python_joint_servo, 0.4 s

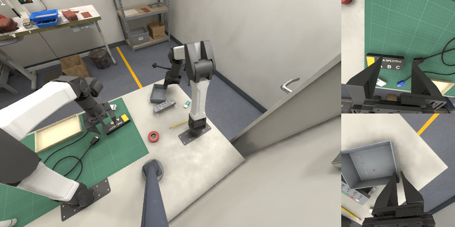R joints -14 19 101 56 79 114, 450 -320 55, 12 17 -98, 80 -61 -1, 16. L joints 38 13 93 77 90 42, 268 102 111, -5 3 -100, -7 100 3, 75. Camera -100 -36 632, 46 -28 -84, -52 -86 0
right.servo_j([-0.239, 0.325, 1.764, 0.972, 1.375, 1.991])
right.gripper.move(0.016)
left.servo_j([0.656, 0.232, 1.616, 1.351, 1.566, 0.728])
left.gripper.move(0.075)

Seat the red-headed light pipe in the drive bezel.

right.servo_j([-0.222, 0.319, 1.675, 1.065, 1.406, 1.757])
right.gripper.move(0.012)
